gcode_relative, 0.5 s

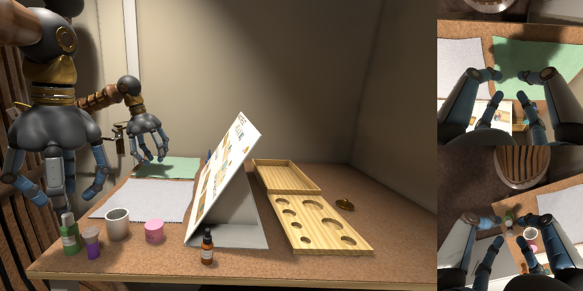R 311 -275 134, -6 4 -100, 93 37 -4, 53, tips 0 -38 179, 34 0 179, 0 34 179, -34 0 179. L 397 143 70, 28 -1 -96, -64 74 -20, 52, tips 0 36 179, 36 0 179, 0 -36 179, -35 0 179. Base. Camera 569 -673 349, 10 96 -27, 99 -9 4

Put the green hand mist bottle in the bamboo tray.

T1 G91 G1 X-1.2 Y-1.5 Z-20.7 A-1.8 B-3.0 C-3.4 S26.5
T1 M100 (thumb) 0.0 10.8 -4.9
T1 M100 (index) -16.2 0.0 -7.5
T1 M100 (middle) 0.0 -16.1 -7.5
T1 M100 (ring) 16.1 0.0 -7.5
T2 G91 G1 X-4.3 Y-2.6 Z-3.1 A-0.1 B0.1 C-0.3 S52.2
